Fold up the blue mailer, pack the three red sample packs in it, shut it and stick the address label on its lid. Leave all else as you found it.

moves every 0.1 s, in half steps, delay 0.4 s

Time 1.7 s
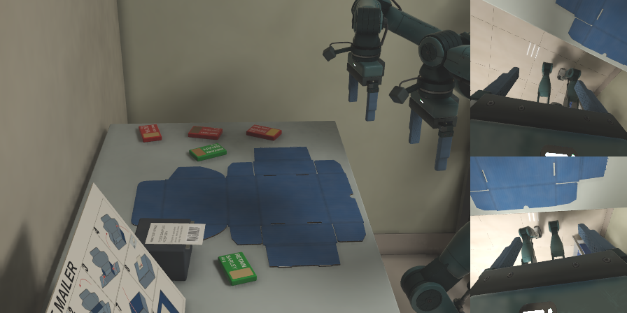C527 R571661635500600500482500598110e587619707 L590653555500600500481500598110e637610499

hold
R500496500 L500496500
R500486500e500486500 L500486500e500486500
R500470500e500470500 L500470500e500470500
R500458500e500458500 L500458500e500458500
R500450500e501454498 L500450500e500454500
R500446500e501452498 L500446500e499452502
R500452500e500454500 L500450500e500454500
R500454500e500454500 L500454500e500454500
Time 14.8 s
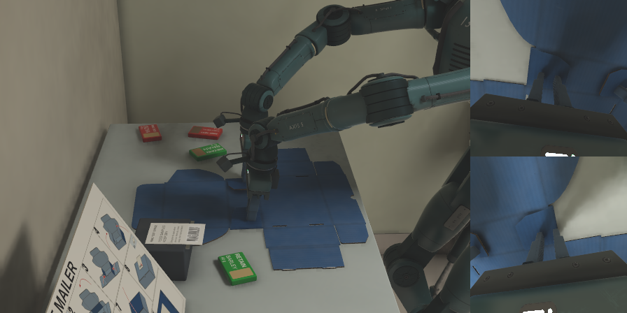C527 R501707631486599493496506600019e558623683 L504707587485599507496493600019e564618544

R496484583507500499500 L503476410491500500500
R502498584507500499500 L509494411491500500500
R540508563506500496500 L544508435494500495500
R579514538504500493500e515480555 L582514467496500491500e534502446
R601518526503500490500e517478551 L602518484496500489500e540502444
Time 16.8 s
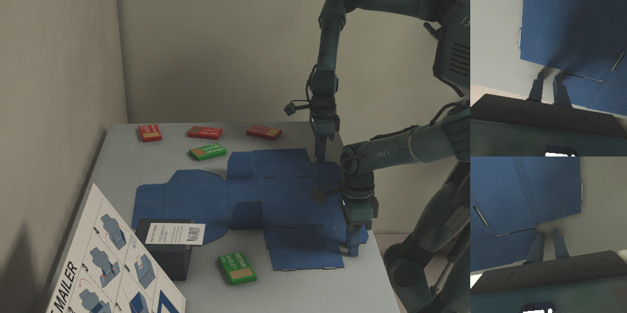C527 R551709662499600503495497600019e568612720 L557709555499600497495503600019e591615504

R495498497 L503500515
R495498493 L502500514
R499494493 L500496509
R498488495 L500490504
R498482495 L499482506
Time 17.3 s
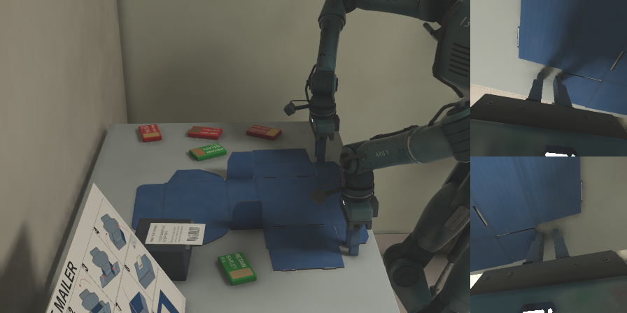C527 R550708662500600503495497600019e568612720 L558709556500600496495504600020e590615504

R499476493 L499476506
R499472488 L499472511
R499468484 L498468513
R498468481 L498468517
R499474484 L497474514
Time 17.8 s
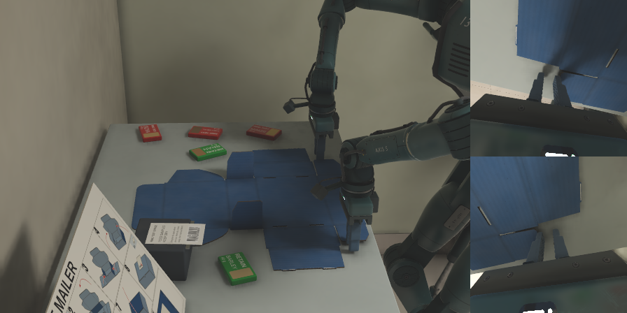C527 R550705661500600505495495600018e568611720 L558706557500600496495504600019e590614504

R499500502497500501500 L499500497
R499526520 L500526478
R498544521 L501544476
R499544511e498518499 L499544488
R499528497 L501528503e488510510
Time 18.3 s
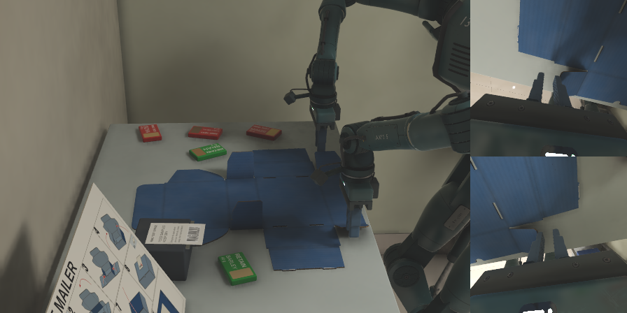C527 R550700660500600504495496600019e569608720 L558701559500600496495504600020e591612504

R499508488 L499508511e489500508
R501486485497500501500 L497484514502500501500e493490505
R502470483496500500500 L498470517504500500500
R501458476494500499500 L499460524506500501500
R501458467494500499500 L499458533506500501500
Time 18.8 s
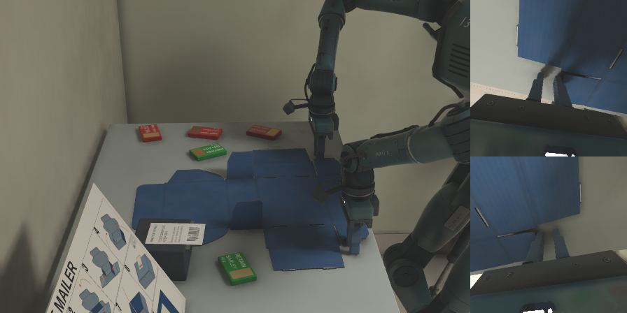C527 R550708661500600504495496600019e568612720 L558709557500600496495504600020e590615504

R501464458493500501500 L498464544506502501500
R502474447 L497472555507502499500
R502486434494498499500 L497486568507502499500
R501500427494498499500e474504449 L497502572507500499500
R500508428494500499500e475508447 L498508571507500499500e455504540
